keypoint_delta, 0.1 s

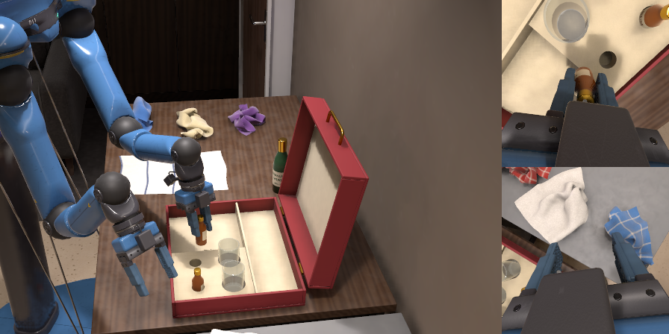R -190 946 1037, 43 81 -40, -68 0 -73, 70. L -118 1050 1360, 16 97 -19, -76 0 -65, 29. Base. Camera 1172, 1 53 85, 100 -1 0

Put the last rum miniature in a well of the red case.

R500500500 L490508461499500504494501494 B500500500
